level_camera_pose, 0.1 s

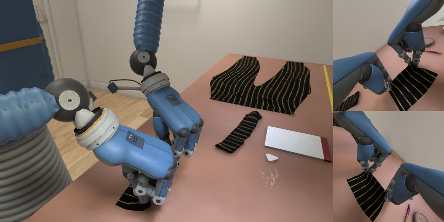R -40 465 443, 1 100 4, 100 -1 -3, 0, tips 24 60 199, 31 82 200, 11 72 101, -18 69 90. L 26 466 569, 3 100 -9, -74 8 67, 0, tips 18 -60 198, 33 -77 199, 11 -72 101, -18 -69 90. Camera 521, 0 46 89, 100 0 0
R490616361501600504600499497000t500500500i500500500m500500500r500500500 L507617392503600491426508567000t500500500i500500500m500500500r500500500

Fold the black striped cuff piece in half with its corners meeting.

R485614363502600503600498492000t504516496i501490497m500499501r499499500 L501614395510598485425518564000t509482495i501509497
